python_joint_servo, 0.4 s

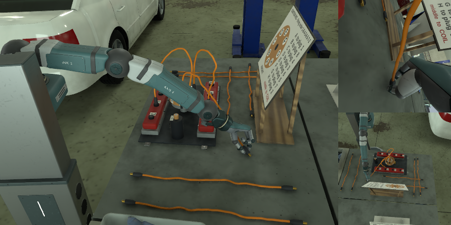R joints 92 90 40 2 -37, 25 -783 870, -37 -26 -89, 45 -89 7, 2, tips 15 33 123, 17 58 125, 6 44 70. Torso joints 810. Base. Camera -894 -568 1660, 84 7 -55, 3 -100 -7
arm.servo_j([1.606, 1.577, 0.693, 0.034, -0.644])
arm.gripper.move(0.002)
arm.move_thumb(0.015, 0.033, 0.123)
arm.move_index(0.017, 0.058, 0.125)
arm.move_middle(0.006, 0.044, 0.070)
torso.move(0.810)
base.move(0.000, 0.000, 0.000)

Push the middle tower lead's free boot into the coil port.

arm.servo_j([1.606, 1.578, 0.692, 0.034, -0.644])
arm.gripper.move(0.000)
arm.move_thumb(0.019, 0.062, 0.110)
arm.move_index(0.021, 0.029, 0.110)
arm.move_middle(0.006, 0.044, 0.066)
